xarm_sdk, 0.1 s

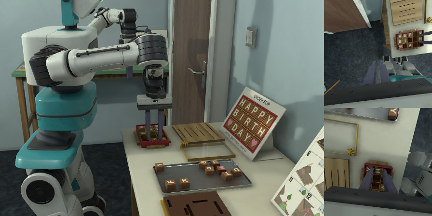R 367 -21 39, 0 0 -100, -99 -15 0, 33. L 260 260 218, 0 0 -100, 16 -99 0, 14. Base. Camera 335 -1200 562, 5 94 -33, 100 -5 2
right.set_servo_cartesian([366.8, -21.4, 38.7, -179.9, 0.0, -81.1])
right.set_gripper_position(221)
left.set_servo_cartesian([259.8, 259.7, 218.0, -179.9, -0.1, 9.2])
left.set_gripper_position(90)
base.move(0.0, 0.0, 0.0)

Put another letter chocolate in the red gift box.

right.set_servo_cartesian([366.6, -22.4, 47.7, -179.9, -0.1, -81.1])
left.set_servo_cartesian([259.9, 259.9, 218.0, -180.0, -0.2, 9.2])
base.move(0.1, 0.0, 0.0)
